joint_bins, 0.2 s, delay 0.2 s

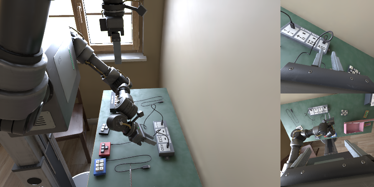R joints 152 9 -99 118 -55 53 -149, 315 -32 1372, 0 0 -100, 0 -100 0, 110. L joints 43 0 -85 101 -52 -100 -33, 449 -67 933, 77 -6 -63, 8 -98 20, 28. Torso joints 866. Camera 305 -590 1597, 13 80 -58, 99 -16 0

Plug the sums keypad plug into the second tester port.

128 128 128 128 128 128 128 255 125 122 124 126 161 125 184 64 128
